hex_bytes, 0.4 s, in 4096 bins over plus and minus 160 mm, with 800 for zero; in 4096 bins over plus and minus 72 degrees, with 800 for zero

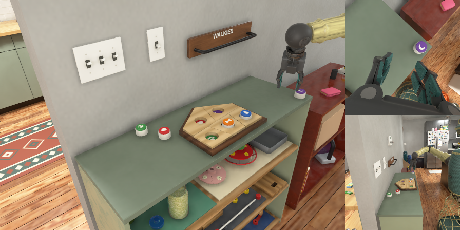R 463 484 1010, 14 94 32, 90 1 -43, 58. Base. Camera 582, -3 52 85, 100 5 0

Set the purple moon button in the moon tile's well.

B119F997A761743A207A9800800800
